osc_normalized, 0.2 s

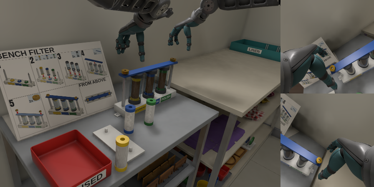R 242 -224 266, 1 0 -100, 100 1 1, 88, tips 15 -5 124, 22 100 125, 5 98 125, -13 76 118. L 242 86 264, 0 -1 -100, -100 0 0, 96, tips 15 13 123, 24 -106 124, 6 -106 125, -10 -40 66. Base. Camera -324 630 487, 61 -66 -44, -70 -71 9

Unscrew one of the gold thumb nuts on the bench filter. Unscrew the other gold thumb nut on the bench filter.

[0.000, 0.000, 0.000, 0.000, 0.000, 0.000, -1.00, 0.000, -0.023, -0.001, 0.003, 0.014, -0.001, 0.005, 0.032, 0.000, 0.012, -0.123, -0.219, 0.000, 0.000, 0.000, 0.000, 0.000, 0.000, -1.00, 0.000, 0.000, 0.000, 0.000, 0.000, 0.000, 0.000, 0.000, 0.000, 0.000, 0.000, 0.000, 0.000, 0.000, 0.000]
